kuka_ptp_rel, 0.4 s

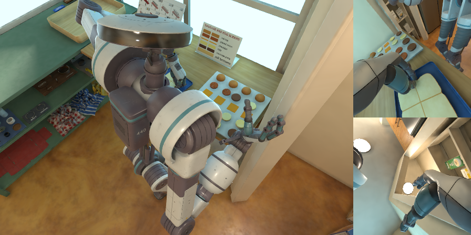R joints -15 13 2 139 32 66 58, 280 -288 1309, 24 34 91, -17 -91 38, 119, tips 21 -14 152, 30 130 154, 6 130 154. L joints 81 83 -104 125 95 -42 -56, 374 316 882, -1 10 -100, -6 99 10, 0, tips 22 -52 151, 33 -70 154, 9 -68 153. Torso joints 549. Base. Camera -227 -481 1998, 32 45 -83, 77 -64 -5

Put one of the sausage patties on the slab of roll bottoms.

L: PTP_REL {A1 0.66, A2 -0.88, A3 0.22, A4 1.52, A5 -6.53, A6 -3.05, A7 6.77}
L: GRIP(16.1)
L: SET_thumb({thumb_x 0.0, thumb_y 9.2, thumb_z 2.4})
L: SET_index({index_x 0.0, index_y -5.9, index_z 1.0})
L: SET_middle({middle_x 0.1, middle_y -5.7, middle_z 1.9})
